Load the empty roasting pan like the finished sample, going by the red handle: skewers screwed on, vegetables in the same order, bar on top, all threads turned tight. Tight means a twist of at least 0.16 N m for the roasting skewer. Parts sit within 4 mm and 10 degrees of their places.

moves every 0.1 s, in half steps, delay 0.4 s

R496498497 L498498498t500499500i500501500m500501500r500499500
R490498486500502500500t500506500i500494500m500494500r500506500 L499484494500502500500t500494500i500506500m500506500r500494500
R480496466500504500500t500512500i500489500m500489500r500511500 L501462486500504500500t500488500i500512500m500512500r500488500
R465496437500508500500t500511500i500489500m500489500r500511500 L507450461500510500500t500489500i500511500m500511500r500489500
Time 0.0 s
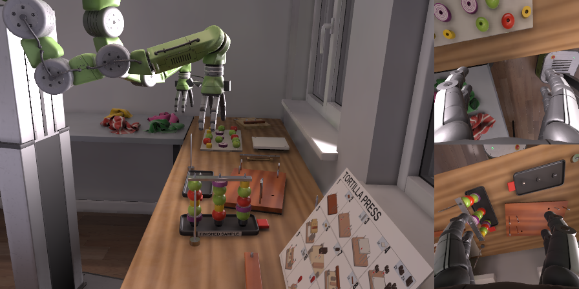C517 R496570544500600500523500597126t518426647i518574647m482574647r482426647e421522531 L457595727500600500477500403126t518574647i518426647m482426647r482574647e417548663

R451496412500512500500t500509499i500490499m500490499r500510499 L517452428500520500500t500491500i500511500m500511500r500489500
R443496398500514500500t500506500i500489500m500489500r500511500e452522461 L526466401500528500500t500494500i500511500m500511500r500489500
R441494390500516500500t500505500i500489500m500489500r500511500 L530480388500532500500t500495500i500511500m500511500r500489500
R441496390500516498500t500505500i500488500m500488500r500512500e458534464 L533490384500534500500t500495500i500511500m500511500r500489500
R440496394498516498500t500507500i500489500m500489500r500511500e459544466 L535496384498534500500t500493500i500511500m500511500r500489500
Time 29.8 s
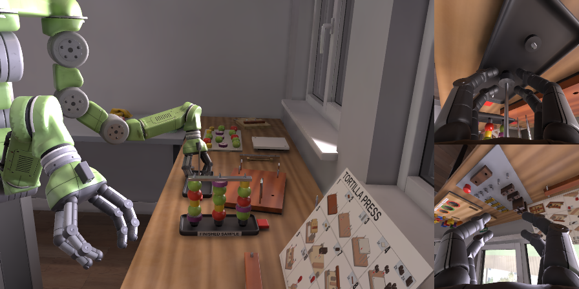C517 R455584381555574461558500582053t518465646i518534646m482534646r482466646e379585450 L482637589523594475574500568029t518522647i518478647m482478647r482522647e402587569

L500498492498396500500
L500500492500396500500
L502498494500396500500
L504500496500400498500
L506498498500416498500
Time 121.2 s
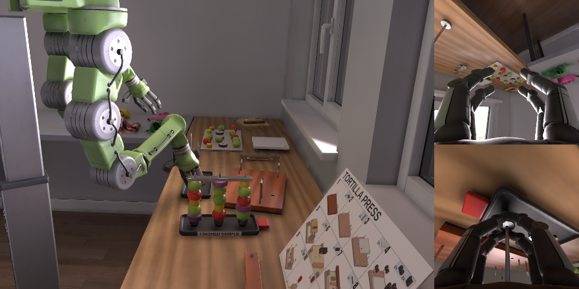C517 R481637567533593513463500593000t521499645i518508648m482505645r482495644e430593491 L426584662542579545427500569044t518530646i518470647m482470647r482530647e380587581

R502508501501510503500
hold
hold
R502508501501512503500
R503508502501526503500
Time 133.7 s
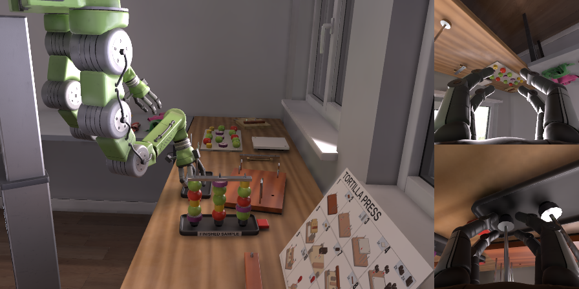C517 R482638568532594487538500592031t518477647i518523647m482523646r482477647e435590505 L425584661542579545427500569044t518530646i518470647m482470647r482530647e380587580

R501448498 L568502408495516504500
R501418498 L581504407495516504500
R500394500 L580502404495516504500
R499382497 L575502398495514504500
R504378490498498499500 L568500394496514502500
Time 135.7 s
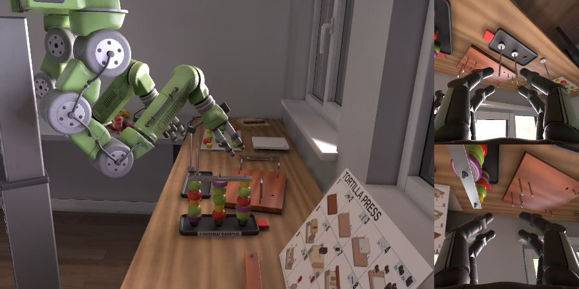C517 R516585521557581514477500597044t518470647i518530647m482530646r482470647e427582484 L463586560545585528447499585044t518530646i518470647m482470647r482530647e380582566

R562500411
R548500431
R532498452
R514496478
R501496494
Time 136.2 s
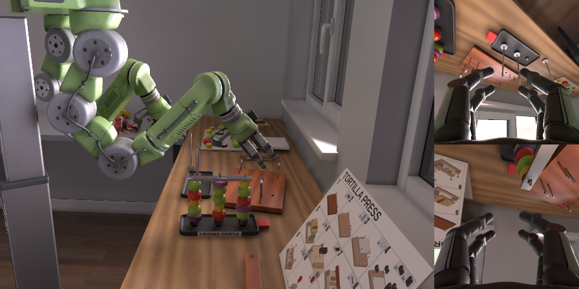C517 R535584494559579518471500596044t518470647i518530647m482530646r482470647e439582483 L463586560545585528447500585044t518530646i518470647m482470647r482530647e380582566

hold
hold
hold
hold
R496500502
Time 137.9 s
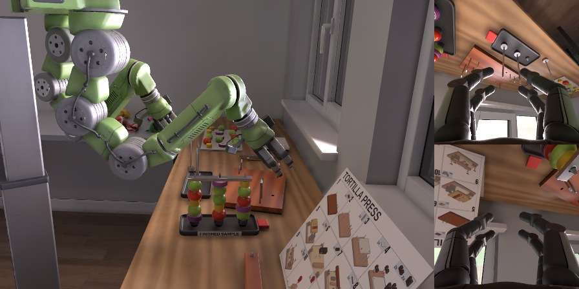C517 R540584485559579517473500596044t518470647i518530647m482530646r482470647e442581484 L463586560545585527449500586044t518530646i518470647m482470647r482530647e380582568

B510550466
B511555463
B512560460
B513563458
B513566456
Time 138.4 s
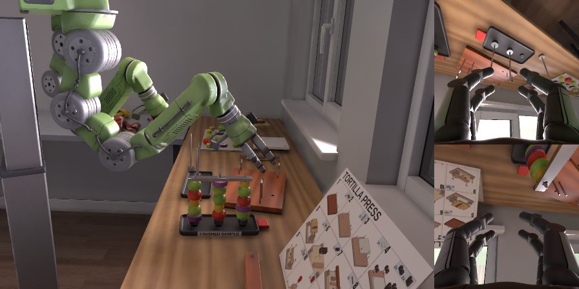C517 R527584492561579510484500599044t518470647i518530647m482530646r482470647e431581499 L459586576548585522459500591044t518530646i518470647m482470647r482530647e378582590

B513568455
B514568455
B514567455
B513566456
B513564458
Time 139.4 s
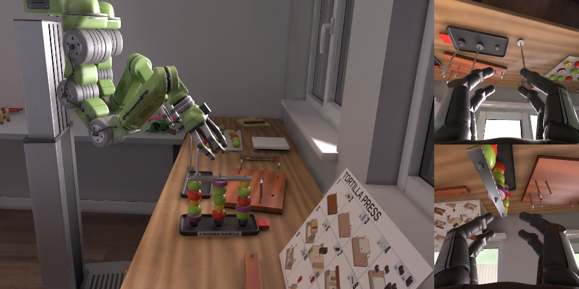C517 R497584516561579491515500599044t518470647i518530647m482530646r482470647e407581554 L458586616553585506488500599044t518530646i518470647m482470647r482530647e386582657

B506532478
B504525483
B503517489
B501509494
hold
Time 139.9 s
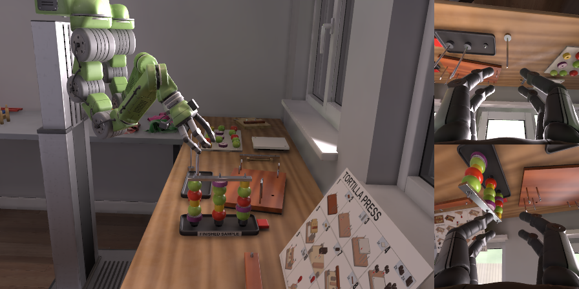C517 R489584527559579484526500597044t518470647i518530647m482530646r482470647e403581574 L461586631553585500499500600044t518530646i518470647m482470647r482530647e393582678

hold
hold
hold
hold
hold
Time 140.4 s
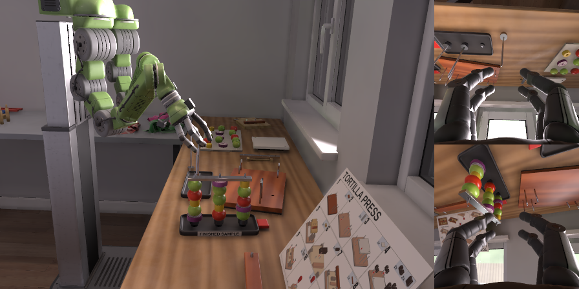C517 R487584528559579483528500596044t518470647i518530647m482530646r482470647e402581578 L461586633553585499502500600044t518530646i518470647m482470647r482530647e395582683

Re506508496 L502518502
L508540498
L514562496500502500500
L518578496
L520592496
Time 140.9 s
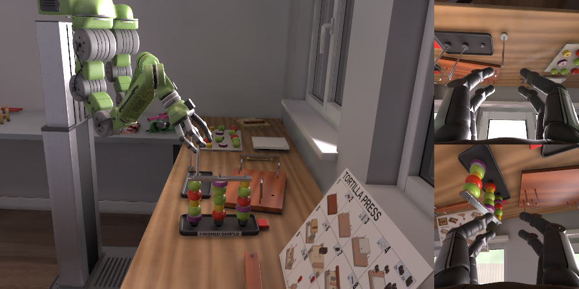C517 R487584529559579483528500596044t518470647i518530647m482530646r482470647e403582578 L462589633553585499502500600044t518530646i518470647m482470647r482530647e395583682

L520596496
L518592496498502500500
L516582496
L512562498500502498500
L508542500500502498500
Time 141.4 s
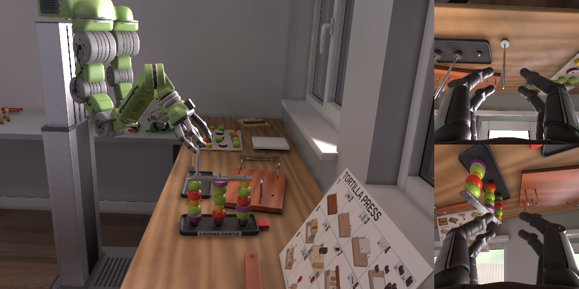C517 R487584528559579483528500596044t518470647i518530647m482530646r482470647e403582578 L467609631552585499502500600044t518530646i518470647m482470647r482530647e393593685

L504520500
hold
L496500502
hold
L500502500
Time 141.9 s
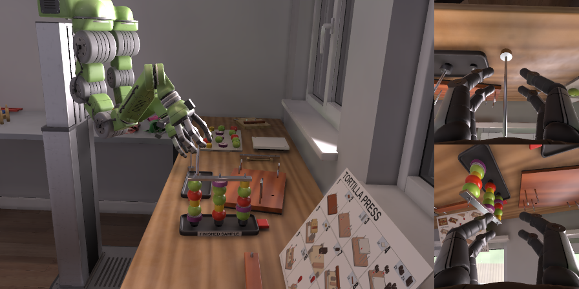C517 R487584528559579483528500596044t518470647i518530647m482530646r482470647e403582578 L470624630553585498504500600044t518530646i518470647m482470647r482530647e391596688

L506514500
L514530500
L520546500
L520554500
L514548500
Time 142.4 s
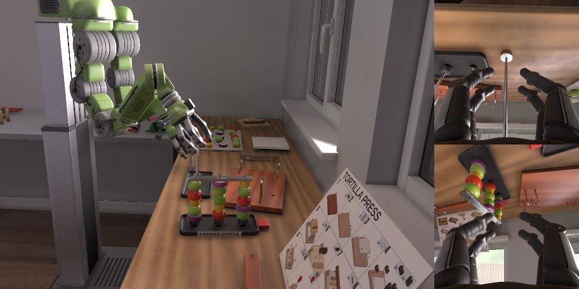C517 R487584528559579483528500596044t518470647i518530647m482530646r482470647e403582578 L471627630553585498504500600044t518530646i518470647m482470647r482530647e391596688

L506534500
L500518500
L498506502
L498500502500502500500
L498498502
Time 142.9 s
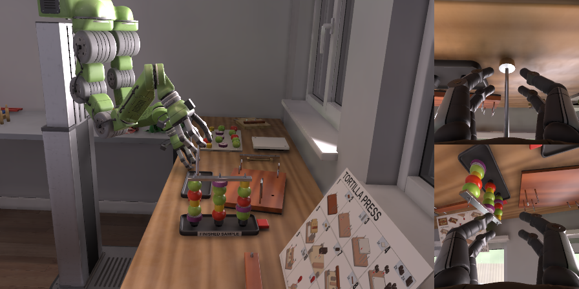C517 R487584528559579483528500596044t518470647i518530647m482530646r482470647e403582578 L475638629553585498504500600044t518530646i518470647m482470647r482530647e391598687

hold
hold
hold
L498498502
hold
L498498502
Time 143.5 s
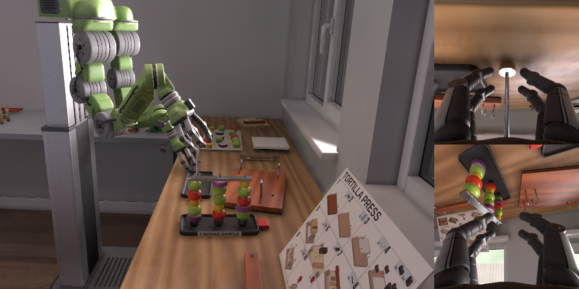C517 R487584528559579483528500596044t518470647i518530647m482530646r482470647e403582578 L475639629553585498505500600044t518530646i518470647m482470647r482530647e391598688

hold
L498498502
hold
Lt500495500i500506500m500506500r500494500
L500502502t500489500i500512500m500511500r500489500
L500504502500498500500t500489500i500512500m500512500r500488500
Lt500499500i500503499m500503499r500497499
Lt500496498i500508497m500507497r500493497
Lt500490496i500515494m500513495r500487495
Lt500486495i500519493m500517494r500483494
Lm500512495r500488495
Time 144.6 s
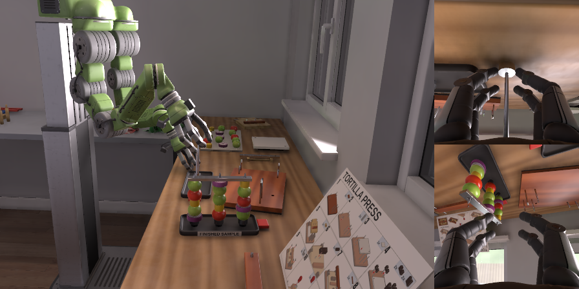C517 R487584528559579483528500596044t518470647i518530647m482530646r482470647e403582578 L476639630553585498504500600028t518522647i518478647m482481647r482520647e391598687

L498498500t500485495i500520493m500508497r500492497
hold
L500484498
L502462496
L508450480500496498500
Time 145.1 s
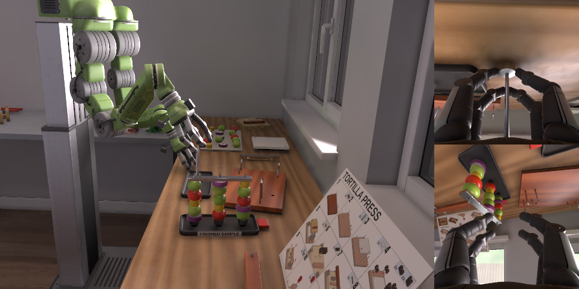C517 R487584528559579483528500596044t518470647i518530647m482530646r482470647e403582578 L475639630553585498504500600024t518521646i518480646m482494641r482506641e391598687

L517450454500490498500
L529464430500484500500
L539484413500482502500
L537498415500482500500
L527500436498486500500
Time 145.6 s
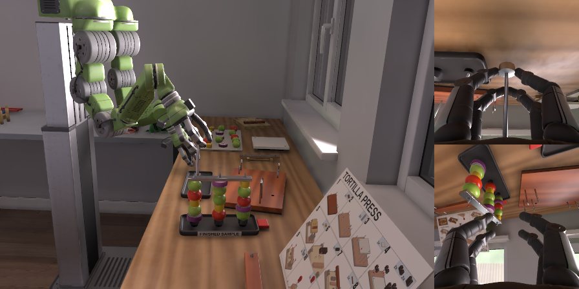C517 R487584528559579483528500596044t518470647i518530647m482530646r482470647e403582578 L478631624553585500500500600024t518520646i518480646m482494641r482506642e396597682

L515500462498492500500
hold
hold
hold
hold
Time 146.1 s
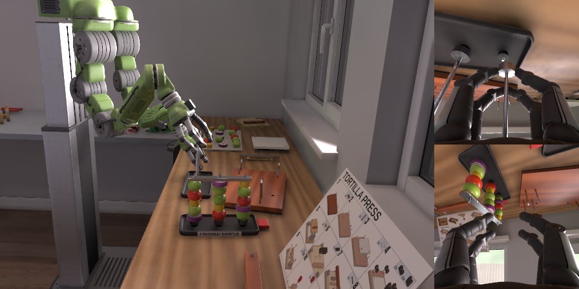C517 R487584528559579483528500596044t518470647i518530647m482530646r482470647e403582578 L486629606552585508486500599024t518520646i518480646m482494641r482506642e409592663

L498506500
L498514500500502500500
L496516500
L496514502
L498512502
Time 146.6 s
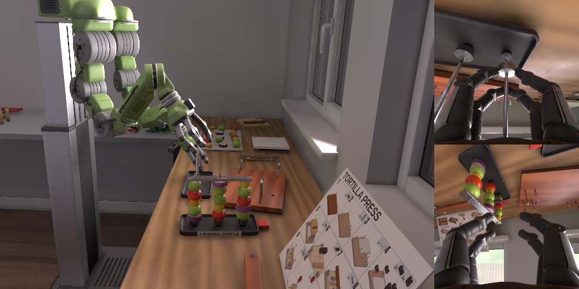C517 R487584528559579483528500596044t518470647i518530647m482530646r482470647e403582578 L486630606552585507486500599024t518520646i518480646m482494641r482506642e409592663

L498512502
hold
hold
L500498502
hold
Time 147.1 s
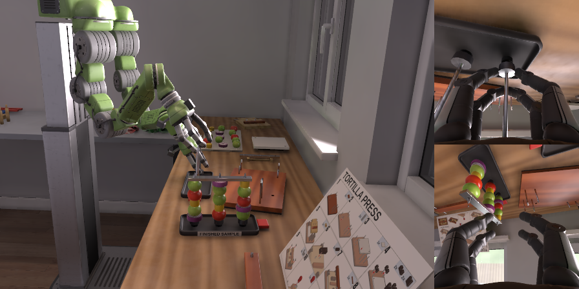C517 R487584528559579483528500596044t518470647i518530647m482530646r482470647e403582578 L486634605552585507487500599024t518520646i518480646m482494641r482506642e409592663

hold
L498500502
L498502500
L498502500500508500500
L498500500500518500500
L498502500498530500500
L498502500498542500500
L498500500500552500500
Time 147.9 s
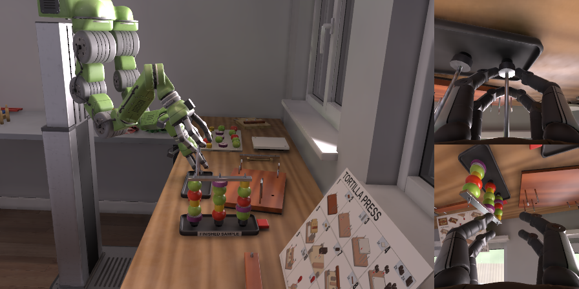C517 R487584528559579483528500596044t518470647i518530647m482530646r482470647e403582578 L486635605553585507488500599024t519520646i518480646m482494641r482506642e408593664

L498500498500558498500
L498502498500552498500
L498500500500538498500
L498500500500522500500
hold
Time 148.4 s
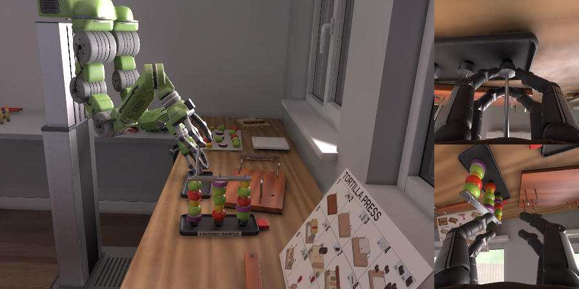C517 R487584528559579483528500596044t518470647i518530647m482530646r482470647e403582578 L486635604551585487524500597024t519520646i518480646m482494641r482506642e405595672

hold
Lt500489496i500515495m500504498r500496498
L500498502t500496499i500505499m500501500r500499500
Lt500501500i500499500m500499500r500501500
Lt500501500i500499500m500499500r500501500
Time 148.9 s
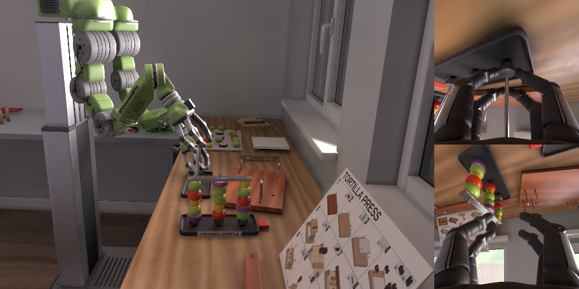C517 R487584528559579483528500596044t518470647i518530647m482530646r482470647e403582578 L486635604547585475546500589025t519521646i518480647m482494642r482507642e404596674

Lt500502500i500499500m500498500r500502500
Lt500502500i500498500m500498500r500502500
Lt500504500i500496500m500493501r500507501
L498500502500498500500m500488503r500512503
L496500502500492500500t500501500i500498500m500487504r500513504
L496498502500484500500m500490503r500510503
L494500504502466506500m500494502r500506502
L490502504504452514500m500496501
L490504502504446518500
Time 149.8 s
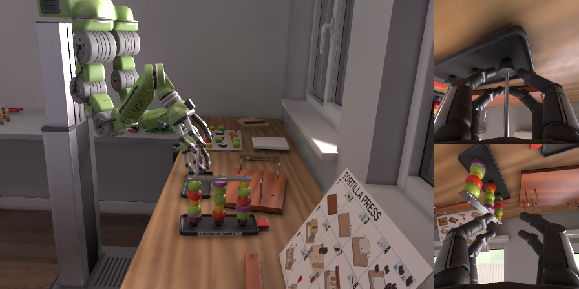C517 R487584528559579483528500596044t518470647i518530647m482530646r482470647e403582578 L486635604547585476545500589036t519526646i518475647m482484644r482516644e404596674

L490504500502446520500r500501500
L492504500500452520500r500501500
L492502500500464516500
L494500502500482510500
hold
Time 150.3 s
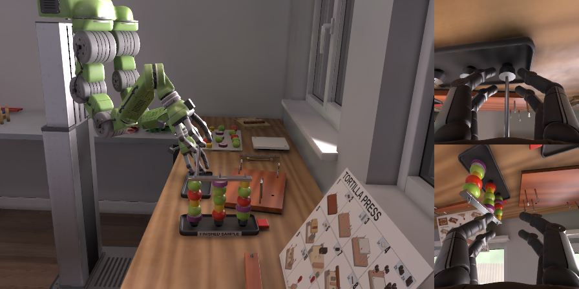C517 R487584528559579483528500596044t518470647i518530647m482530646r482470647e403582578 L484636605542591498504500600035t519526647i518474647m482475647r482524647e409592665

hold
hold
L498500502t500497500i500503500m500503500r500497500
L498502502498500500500t500495500i500506500m500505500r500495500
Lt500495500m500505500r500495500
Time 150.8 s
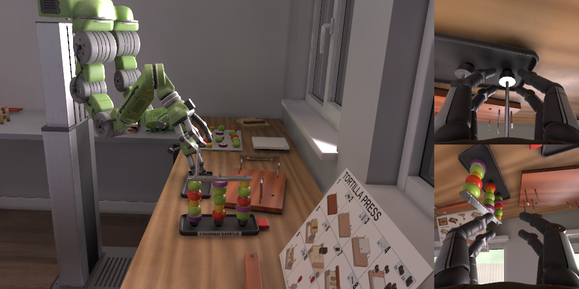C517 R487584528559579483528500596044t518470647i518530647m482530646r482470647e403582578 L482637605534594505487500599035t519526647i518474647m482475647r482525647e413590661

Lt500495500i500506500m500505500r500495500
Lt500495500i500506500m500505500r500495500
Lt500495500i500506500m500505500r500495500
Lt500495500i500506500m500505500r500495500
L500500502t500495500i500506500m500505500r500495500
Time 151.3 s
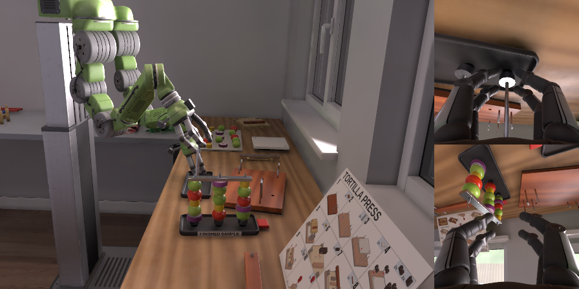C517 R487584528559579483528500596044t518470647i518530647m482530646r482470647e403582578 L482637605534594504487501599022t519519646i518481647m482481647r482519647e413590661

Lt500495500i500506500m500505500r500495500
Lt500495500i500506500m500505500r500495500
Lt500495500i500507499m500502500r500500499
Lt500494500i500507499m500500499
Lt500493499m500500499r500501499
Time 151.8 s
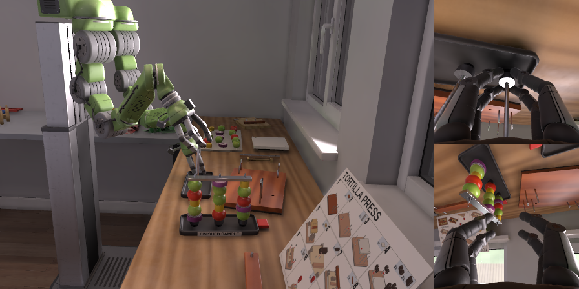C517 R487584528559579483528500596044t518470647i518530647m482530646r482470647e403582578 L482637605534594504487501599008t519512647i518488647m482487647r482513647e413590661

L500500502500502500500t499488493i500519490m500519491r500481492
L500500504500514500500t499477486i500534477m500535480r500465481
L500500504500532500500t499471479i500543465m500544468r500456469
L500502506500554500500m500537472r500462472
L500502508500570500500t497477483r500462473
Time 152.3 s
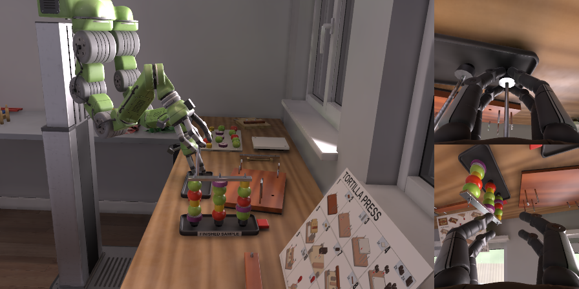C517 R487584528559579483528500596044t518470647i518530647m482530646r482470647e403582578 L482637605534594504488501599000t519507647i518493647m482489646r482512646e413590662

L500502508500578500500
L500502508500580502500
L502502508500580502500
L502502506500582500500
L504502506502580500500
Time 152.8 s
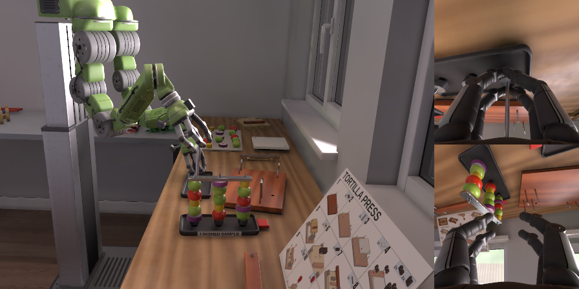C517 R487584528559579483528500596044t518470647i518530647m482530646r482470647e403582578 L482637605532594486538500592000t521500642i518494646m482497643r482506643e410593668

L504502504502580500500
L504502504502580500500t497479485m500536473
L504504504502580500500
L504504502502580500500i500543465
L504504502500580500500
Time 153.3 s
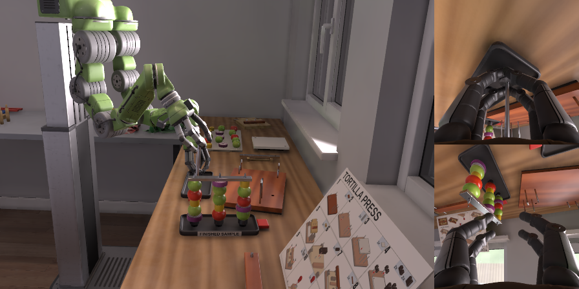C517 R487584528559579483528500596044t518470647i518530647m482530646r482470647e403582578 L482637605515594468591500542000t521499642i518494647m482496643r482506643e413592671

L504504500500582500500t497509506i500502499m500496503r500504503
L504504500500582500500t497506506m500499503r500501503
L504506498500580500500
L500508498502580500500i500502499r500499502
L498508498502582498500r500497501
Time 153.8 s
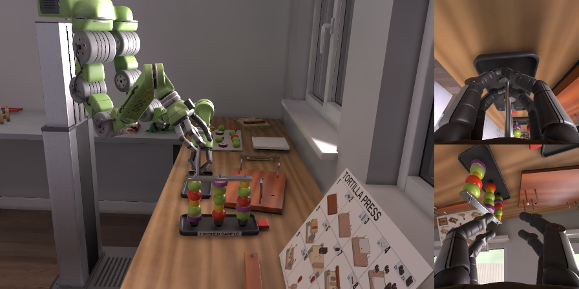C517 R487584528559579483528500596044t518470647i518530647m482530646r482470647e403582578 L483637606489594467595500470000t521498641i518491647m482496644r482506644e425587667

L498508496500582498500t498496498i500514493m500510495r500490495
L498510496500580500500t498484491i500531482m500526485r500473484
L498510498502580500500t498475482i500544467m500539470r500461470
L496508498502580498500t497474481i500546464m500541468r500460469
L496508498500582498500
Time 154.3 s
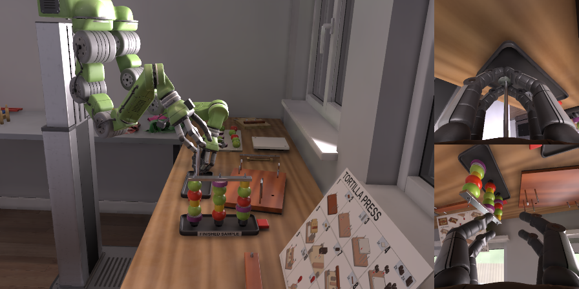C517 R487584528559579483528500596044t518470647i518530647m482530646r482470647e403582578 L484636605470594482550499413000t520501645i518490648m482495646r482507646e437576658

L496508496500582498500t497479484
L496508498500578498500
L496508498500566498500
L496508500500550498500
L496508500500528498500i500547463
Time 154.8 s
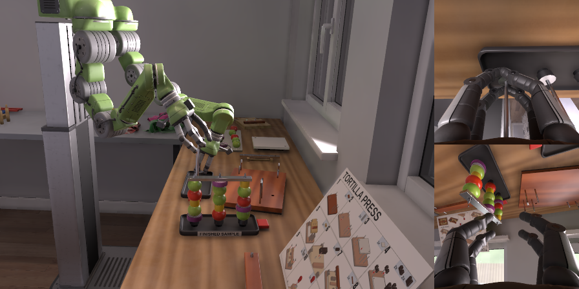C517 R487584528559579483528500596044t518470647i518530647m482530646r482470647e403582578 L483637605466594507478499402000t521495642i518490648m482496645r482505644e445563647

hold
L498508502500504500500
hold
hold
L498506502t498480486i500547464m500539469r500462471
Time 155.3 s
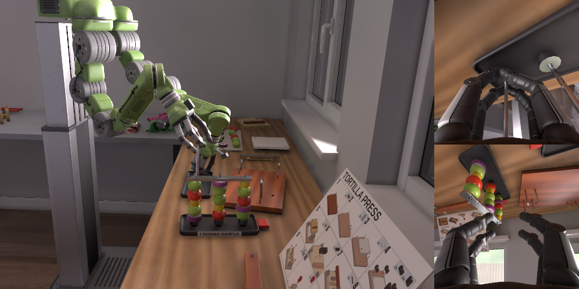C517 R487584528559579483528500596044t518470647i518530647m482530646r482470647e403582578 L483637605471594519444500417000t521495641i518490648m482496645r482505644e445558642

L498504502t498490492i500536475m500528480r500472481
Lt499510502i500511492m500504496r500496496
Lt499524505i500491498m500485501r500514502
Lt499525506i500488499m500482502r500516503
L496502500498498498500m500482503r500516504
L498500502500492498500t498508501m500487502r500510502
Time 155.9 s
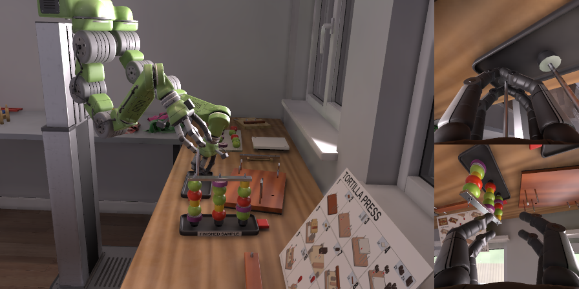C517 R487584528559579483528500596044t518470647i518530647m482530646r482470647e403582578 L483637605471594519444500417000t521496641i518490648m482496645r482505644e445558641

L498496502500482500500m500496500r500503500
L500496504500466500500m500501500
L500498506500450500500m500502500
L502498508498428500500
L502498508498408500500
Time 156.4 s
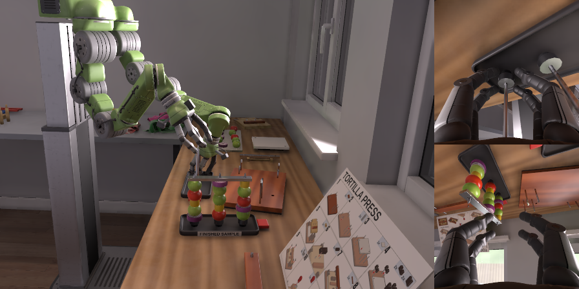C517 R487584528559579483528500596044t518470647i518530647m482530646r482470647e403582578 L484637604470594517449500414028t518522647i518478647m482476647r482523647e445559642

L500500510500402500500
L496498510500400500500
L492498508500400502500
L492500508500398502500
L492500508500400500500
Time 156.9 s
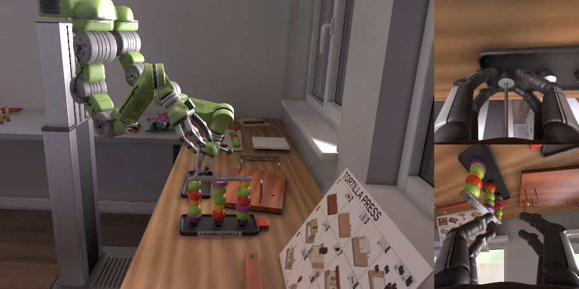C517 R487584528559579483528500596044t518470647i518530647m482530646r482470647e403582578 L484637605466594497508499400028t518522646i518478647m482478647r482522647e442570653

L492500506500400500500
L492498504500400502500
L490500502498398502500
L490500502500398500500
L490500500500400500500
